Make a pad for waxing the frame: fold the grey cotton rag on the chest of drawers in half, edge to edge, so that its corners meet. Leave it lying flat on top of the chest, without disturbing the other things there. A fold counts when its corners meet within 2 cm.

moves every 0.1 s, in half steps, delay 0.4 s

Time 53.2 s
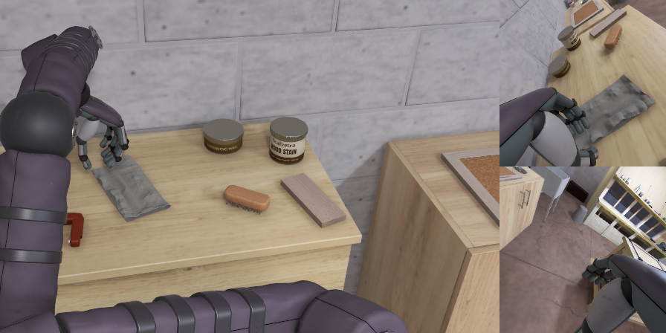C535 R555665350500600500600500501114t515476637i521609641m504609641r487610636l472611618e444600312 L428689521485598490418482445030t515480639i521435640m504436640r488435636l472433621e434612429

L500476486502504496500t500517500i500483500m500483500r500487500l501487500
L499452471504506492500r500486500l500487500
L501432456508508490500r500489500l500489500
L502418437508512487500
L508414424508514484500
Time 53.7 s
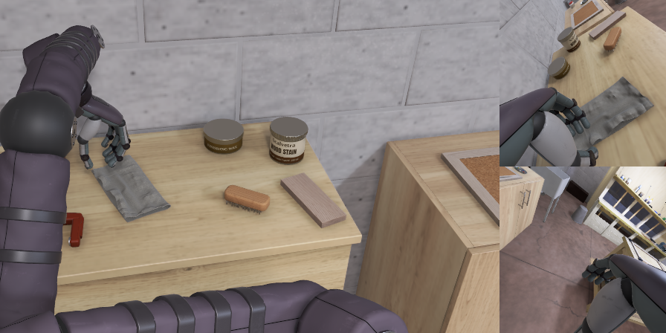C535 R555665350500600500600500501114t515476637i521609641m504609641r487610636l472611618e444600312 L428689520486599491418483445037t515484640i521432640m504432640r488431636l472429621e434611428

L510420420507514485500
L513432425505512487500
L510450441503508490500
L507468458503506493500
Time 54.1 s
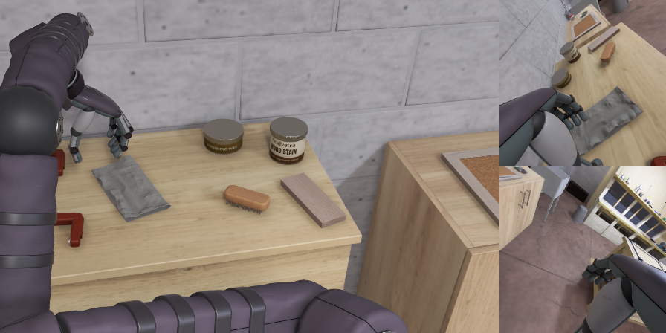C535 R555665350500600500600500501114t515476637i521609641m504609641r487610636l472611618e444600312 L429677513491600496414490450064t515497639i521418640m504419640r487418636l472416621e430603417

L504484478
hold
hold
L499498498
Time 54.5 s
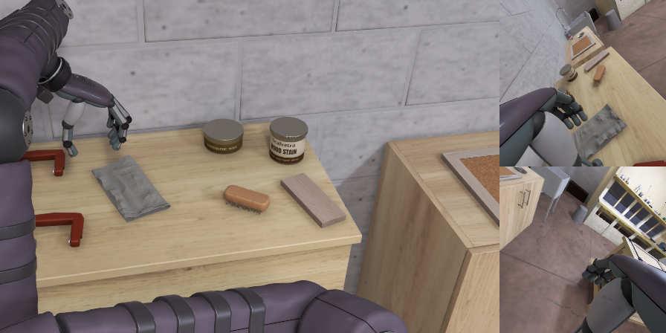C535 R555665350500600500600500501114t515476637i521609641m504609641r487610636l472611618e444600312 L432666501499600500411499455064t515497639i521418640m504419640r487418636l472415621e427598405

hold
Lt500495500i500506500m500506500r500506500l500505500
L498504504t500489500i500512500m500512500r500512500l500511500
L498512511500496500500t500489500i500512500m500512500r500512500
L497524527498494501500t500492500i500511500m500511500r500511500l500511499
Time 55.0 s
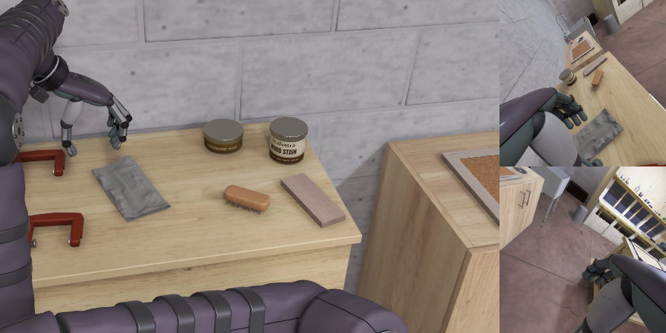C535 R555665350500600500600500502114t515476637i521609641m504609641r487610636l472611618e444600312 L432665499500600500410500456064t515497639i521418640m504419640r487418636l472415621e427597404

L496536539498490501500t500496500i500505500m500505500r500505500l500505499
L494548553500488503500t500497500i500504500m500504500r500504500l500505500
L492558562498486504500t500501500i499500500m501500500
L490562566499488506500t500500499i500504500m500502500
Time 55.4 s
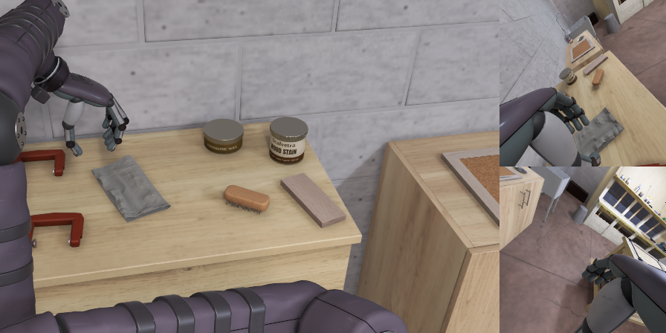C535 R555665350500600500600500501114t515476637i521609641m504609641r487610636l472611618e444600312 L432667501500600500411499455040t515486640i521432640m504432640r487431636l472427621e427598406

L489566564499490506500t500497500i500501500m500501500
L485568562499492506500t500494500i500502500
L481568560497494507500t500497500i500499500
L476570553496496508500t500496500i500502500m500501500
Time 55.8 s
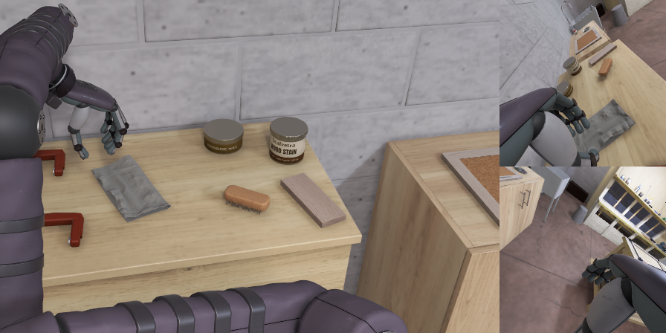C535 R555665350500600500600500501114t515476637i521609641m504609641r487610636l472611618e444600312 L431677512497600498415497448035t515485639i521435640m504435640r488435636l472432621e430603417

L472572547494498512500t500501500i500499500m500499500
L466566531492500513500t500501500m500499500
L463556516492500513500
L466538504
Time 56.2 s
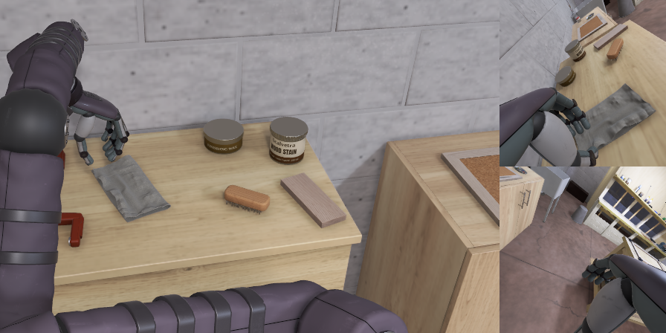C535 R555665350500600500600500501114t515476637i521609641m504609641r487610636l472611618e444600312 L427689523493600496417492445029t515480639i521436640m504436640r488435636l472432621e433612430

L476524497499500506500
L486510498
hold
hold
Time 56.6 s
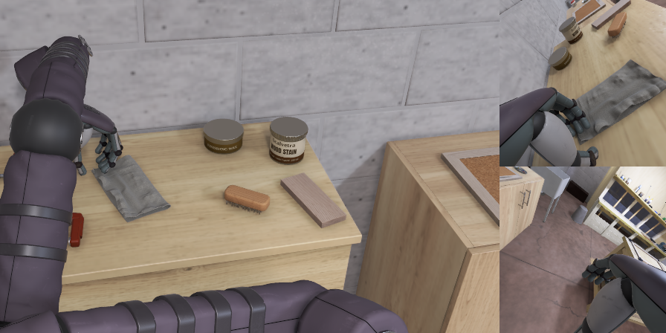C535 R555665350500600500600500502114t515476637i521609641m504609641r487610636l472611618e444600312 L421700527486599490418483445031t515481639i521436640m504435640r488435636l472432621e434620438

Lm500500501
hold
Li500498501
L498492497
L498480497t500506500i501491501m500492500r500493500l500494500
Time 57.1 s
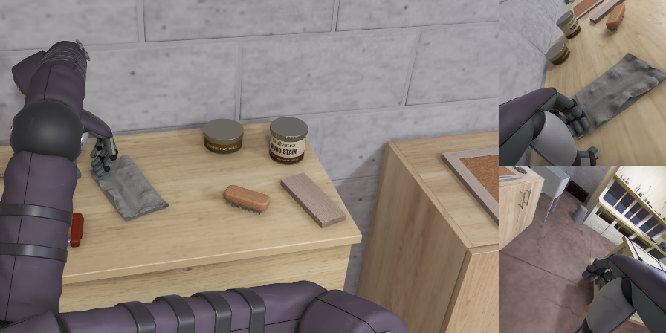C535 R555665350500600500600500501114t515476637i521609641m504609641r487610636l472611618e444600312 L419701527486599491418483445030t515481639i521437640m504436640r488435636l472432621e434620439

L502456496t500517500i501478500m500479500r500483500l500483500
L507432493500502497500i500482500m500483500r500487500
L518410480503504493500i499491500m500491500r500490500
L525400466506508491500i499500500
L532396448508510487500i500502500
L534404430508512487500
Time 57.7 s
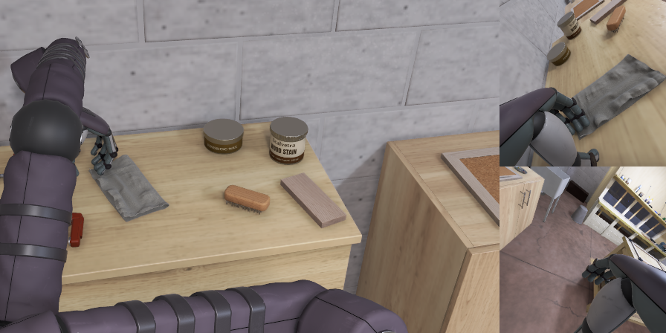C535 R555665351500600500600500502114t515476637i521609641m504609641r487610636l472611618e444600312 L419697527485598491418483445055t515491640i522421641m504422641r487424636l472421621e433619437

L533416415507512485500
L531430408506512488500
L526444411505510489500
L520456420501508492500
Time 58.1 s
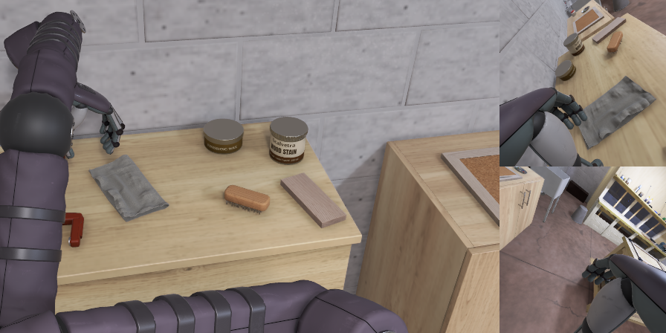C535 R555665350500600500600500501114t515476637i521609641m504609641r487610636l472611618e444600312 L424680521491599495415490449065t515498639i521418641m504418641r487418636l472415621e432609426

L514470439501506494500
L510482459
L505490479
hold
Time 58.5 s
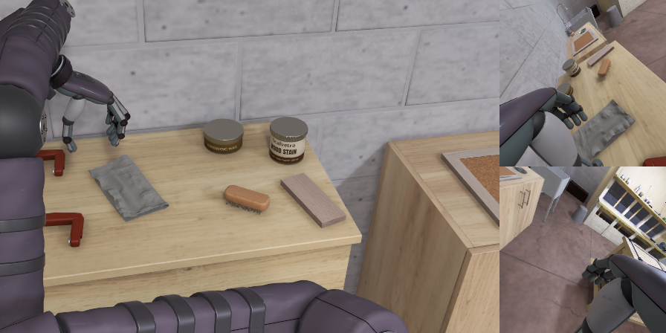C535 R555665350500600500600500501114t515476637i521609641m504609641r487610636l472611618e444600312 L430668506498600500411498455065t515498639i521418641m504418641r487418636l472415621e428599409

hold
hold
hold
hold
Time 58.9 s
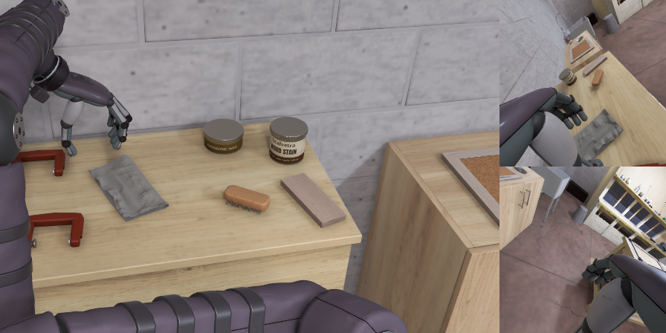C535 R555665350500600500600500501114t515476637i521609641m504609641r487610636l472611618e444600312 L432665499499600500410500456065t515498639i521418641m504418641r487418636l472415621e427597404

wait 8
L499498496
hold
hold
L499498498
hold
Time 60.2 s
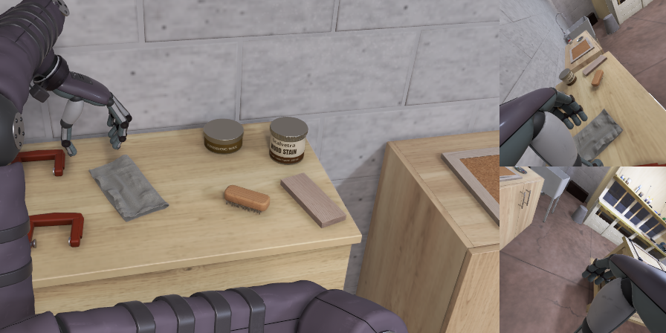C535 R555665350500600500600500501114t515476637i521609641m504609641r487610636l472611618e444600312 L432665499499600500410499456065t515498639i521418641m504418641r487418636l472415621e427597404

done
